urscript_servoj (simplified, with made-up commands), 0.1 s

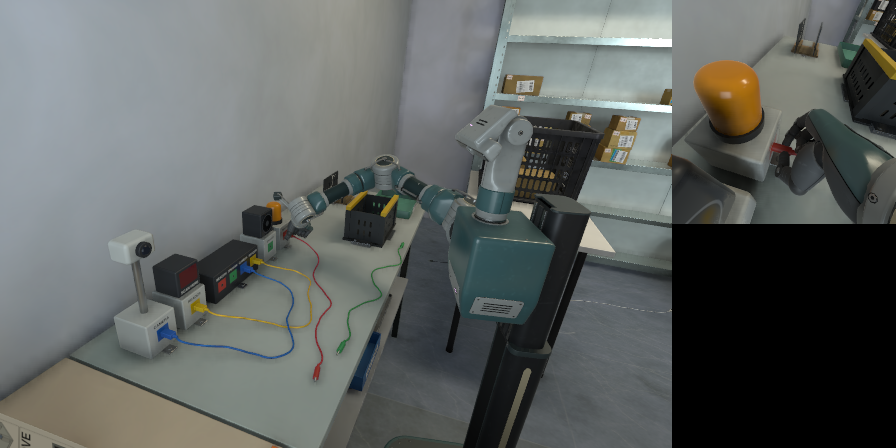R joints 106 50 -123 90 -122 89 -20, 613 -392 39, 46 -13 -88, -29 -96 0, 0, tips 16 36 105, 18 57 108, 7 45 63, -10 43 56, -22 42 51. Torso joints 655. Base. Camera 326 812 630, 9 -92 -39, -99 -12 5
servoj([1.8417, 0.8804, -2.1394, 1.5750, -2.1233, 1.5511, -0.3520])
rq_move(254)
set_thumb([0.016, 0.036, 0.105])
set_index([0.018, 0.057, 0.108])
set_middle([0.007, 0.045, 0.063])
set_ring([-0.010, 0.043, 0.056])
set_little([-0.022, 0.042, 0.051])
set_torso([0.655])
set_base([0.000, 0.000, 0.0000])

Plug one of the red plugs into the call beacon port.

servoj([1.8485, 0.8956, -2.1393, 1.5960, -2.1346, 1.5433, -0.3587])
rq_move(253)
set_thumb([0.020, 0.054, 0.094])
set_index([0.023, 0.037, 0.094])
set_middle([0.006, 0.045, 0.063])
set_ring([-0.011, 0.042, 0.056])
set_little([-0.021, 0.042, 0.051])
set_base([0.000, 0.000, 0.0009])
